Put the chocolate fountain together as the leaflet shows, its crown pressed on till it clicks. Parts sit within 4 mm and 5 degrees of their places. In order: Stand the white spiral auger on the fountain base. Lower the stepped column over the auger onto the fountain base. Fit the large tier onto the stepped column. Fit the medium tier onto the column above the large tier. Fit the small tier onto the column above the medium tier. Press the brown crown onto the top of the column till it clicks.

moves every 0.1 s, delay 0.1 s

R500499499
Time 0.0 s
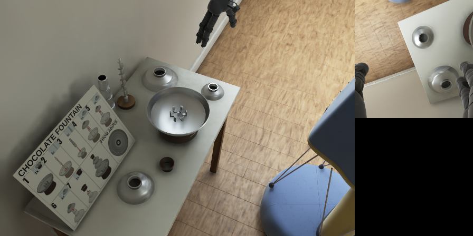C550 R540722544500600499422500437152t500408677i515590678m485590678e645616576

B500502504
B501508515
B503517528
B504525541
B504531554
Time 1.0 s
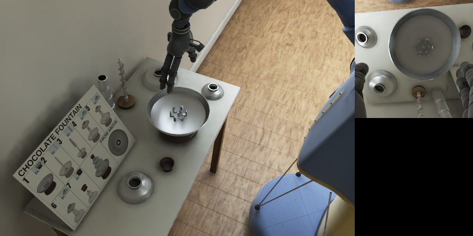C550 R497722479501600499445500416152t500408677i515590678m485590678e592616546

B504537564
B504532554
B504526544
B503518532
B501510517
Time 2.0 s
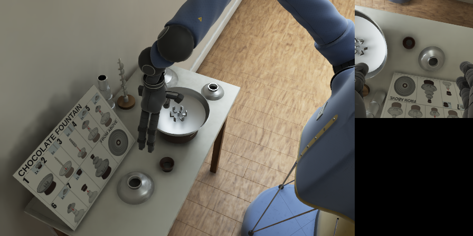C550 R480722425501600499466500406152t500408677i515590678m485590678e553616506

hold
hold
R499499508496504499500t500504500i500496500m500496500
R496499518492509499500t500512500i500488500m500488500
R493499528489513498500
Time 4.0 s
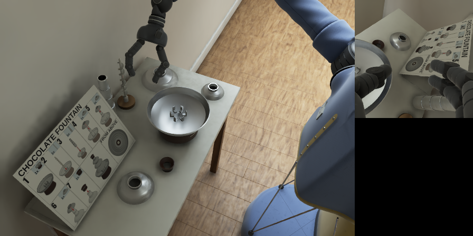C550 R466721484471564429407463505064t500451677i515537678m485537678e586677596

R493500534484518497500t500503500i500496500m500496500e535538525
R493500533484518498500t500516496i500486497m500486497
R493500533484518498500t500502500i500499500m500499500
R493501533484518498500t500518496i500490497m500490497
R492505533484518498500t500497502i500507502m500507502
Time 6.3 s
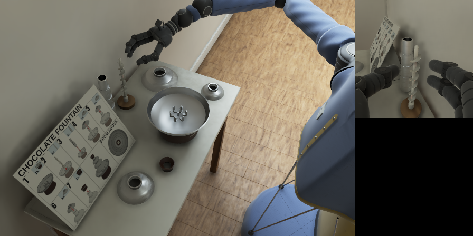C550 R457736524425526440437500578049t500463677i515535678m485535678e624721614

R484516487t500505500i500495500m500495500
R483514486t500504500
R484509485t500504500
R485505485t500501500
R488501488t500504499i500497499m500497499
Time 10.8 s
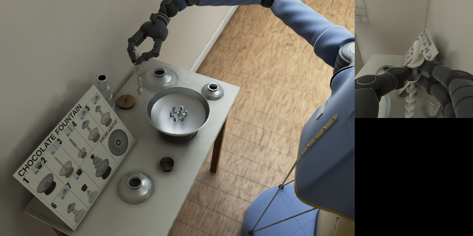C550 R462719502457525413410499544003t500487676i515512677m485513678e606717609

R527486481500481500500
R528489480500480500500
R527492481500480500500
R526495481501480500500
R527498480501480500500e480482491
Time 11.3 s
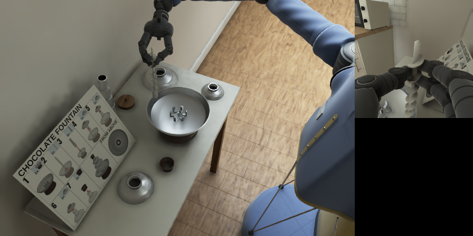C550 R478713492489525404401499511003t500487676i515512677m485513678e599711606

R527498480500481500500e482481491
R527499480500481500500e480481488
R527500480501480500500
R527502479501480500500
R524505481500482500500
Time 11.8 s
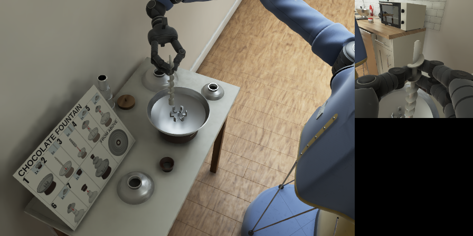C550 R493713482523525406403499476003t500487676i515512677m485513678e589701601

R517512487500487500500
R509518493
R504513497501497500500
hold
hold
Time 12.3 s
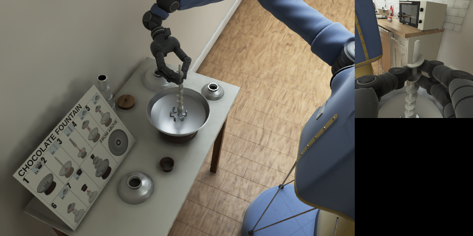C550 R499719477538525411408499461003t500487676i515512677m485513678e582695596

hold
hold
R500501499500500501500
R499502500501500502500
R499503500
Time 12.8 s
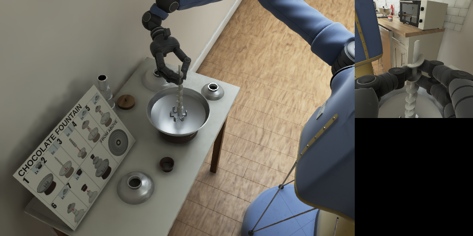C550 R499719477538526411408498460003t500487676i515512677m485513678e582694596

R500503499
R501504499
R501504499
R500504498
R500504498
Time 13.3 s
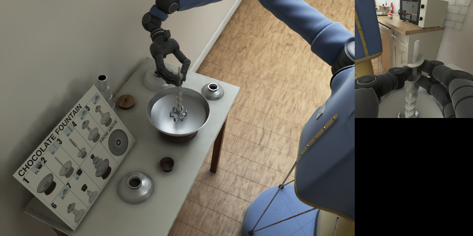C550 R499722478538527411408498460003t500487676i515512677m485513678e582693596

R501504498
R501504499
R501504499
R501503499
R500503498
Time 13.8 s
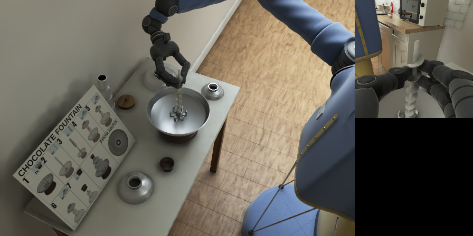C550 R499725478538527411408498460003t500487676i515512677m485513678e581694596

R500503498
hold
R501500499
hold
hold
Rt500507497i500494498m500494498
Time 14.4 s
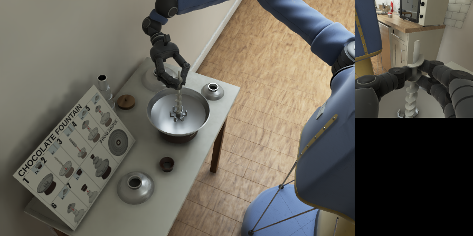C550 R499726478538527411408498460005t500486676i515513678m485514678e581695596

Rt500503499i500498499m500498499
Rt500499500i500501500m500501500
Rt500498500i500502500m500502500
Rt500497500i500503500m500503500
Rt500496500i500504500m500504500
Rt500488500i500512500m500511500
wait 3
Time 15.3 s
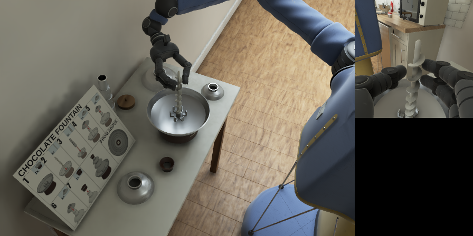C550 R499726478538527411408498460027t500474676i515524678m485524678e581695596

hold
hold
R501498499
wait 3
R496496509t500490500i500509500m500509500
R490493519t500495500i500505500m500505500
R483491523503500502500t500494500i500506500m500506500
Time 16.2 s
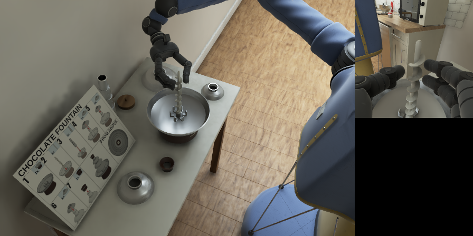C550 R498726480537527411408498460034t500471676i515528678m485527678e581694596

R478490521508500504500
R475489512513500506500
R474489502516500507500
R474490498517500507500
R474491499518501508500
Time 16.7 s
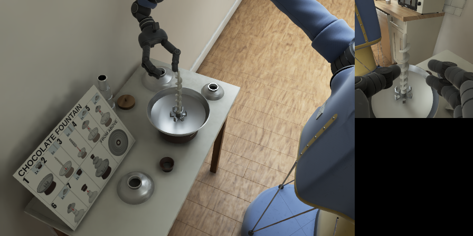C550 R486722489535543417408497460045t500466676i515533678m485533678e575668586

R474492499518501508500
R474491499519500508500
R474492497519500508500
R474491497518500508500
R474492498518500508500
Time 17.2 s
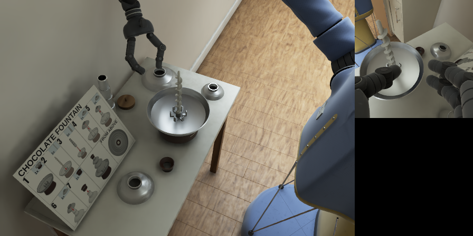C550 R471719490527571435408498460045t500465676i515533678m485533678e567639562

R474493498518501508500
R474493497518501508500
R474492497518500508500
R474492497518500508500
R474493497518500508500
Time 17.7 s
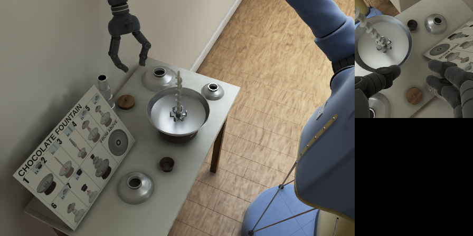C550 R456716490516590460408499460045t500465676i515533678m485533678e561622536

R474493497518500509500
R474494497518500509500e485495454
R474494498518501508500e483502456
R473495497518501508500e481506456
R475496497518500508500e484505457
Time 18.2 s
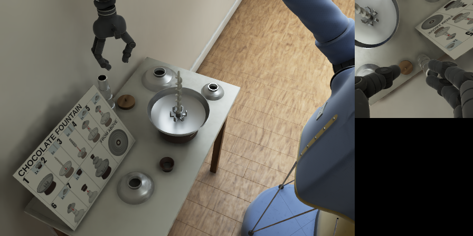C550 R441713491503600491408499460045t500465676i515533678m485533678e555617512

R477499497517500507500e486506459
R484506497512500505500e486511476
R491512497507500503500e486516495
R496510500504500502500
hold
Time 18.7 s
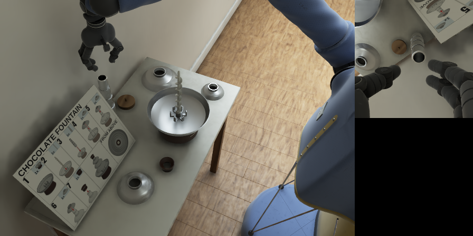C550 R430715491494599514408500460045t500465676i515533678m485533678e548620498

R502499498
hold
R501501498
R498511498
R497522497
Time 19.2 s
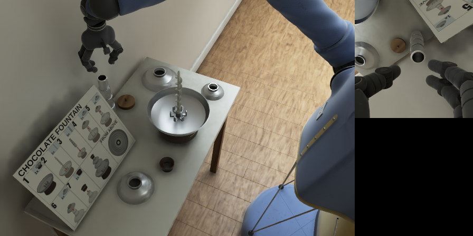C550 R430716491493598516408500460045t500465676i515533678m485533678e548620498

R497529496
R497530497500499500500
R499527498
R500523498
R501517498e494510503
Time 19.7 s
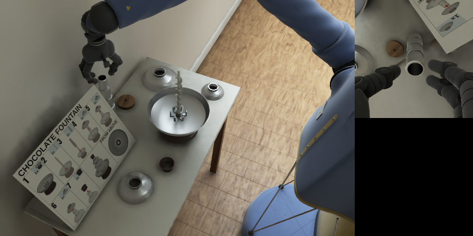C550 R428731490493598516409500459045t500465676i515533678m485533678e543628502

R501511499e496507500
hold
R501500498
hold
R501499499t500507500i500492500m500492500
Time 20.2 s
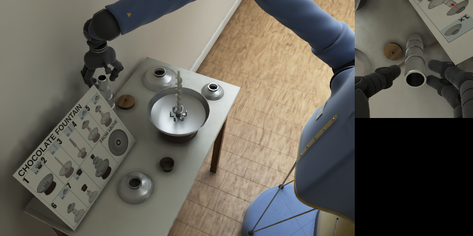C550 R428737490493598516409500459045t500465676i515533678m485533678e542629504

Rt500511500i500489500m500488500
Rt500511500i500489500m500488500
Rt500501500i500500499m500499500
Rt500506497i500498498m500495497
Rt500513494i500493497m500488495
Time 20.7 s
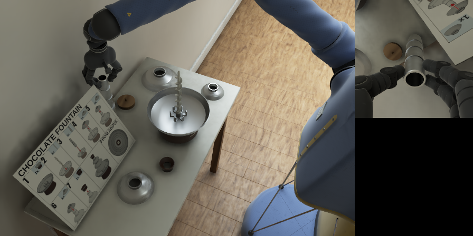C550 R428737490493598516409500459031t500473677i515524677m485527679e542629504

Rt500518493i500488496m500485494
Rm500484495
Ri500490498m500483495
Rt500513496i500493499m500485496
hold
Ri500493498
hold
R501491499
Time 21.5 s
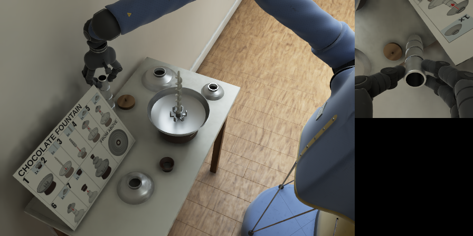C550 R428737490493599516409500459027t500475675i515521677m485527678e542629504

R501479498
R507465497t500515495i500492497m500484495
R517454494500501500500t500517493i500490496m500482494
R527452492500502500500t500520493i500488496m500481494e520473498
R532454492t500521492m500480493e524471500
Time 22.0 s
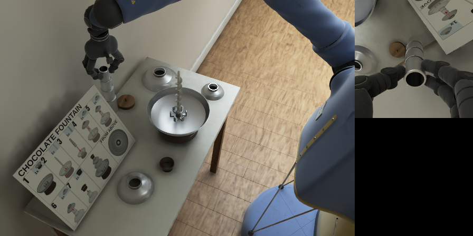C550 R432722488493599515408499460026t500475675i515521676m485526678e547623503

R534455491500502500500t500522492i500487496m500478493e525472501
R534456490e524475500
R534457491500502499500e524476499
R534457490e525476497
R534457490500502499500e529473490
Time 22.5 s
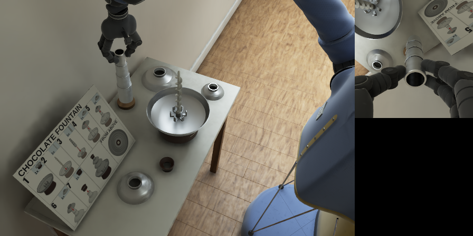C550 R450698484492598516407499463026t500476676i515521677m485527678e563606505

R535456490e533470484
R535455490500502499500e532473485
R534455490e529478489
R534456490500502499500e530480488
R534456490e535477478
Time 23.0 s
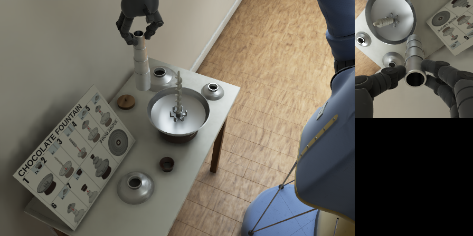C550 R469675479493599516406499465026t500476676i515521677m485527678e582590501

R534457490500502499500e536478475
R534457489e533481478
R529462492e526486482
R522470494500501499500e519491484
R513482496e510496487
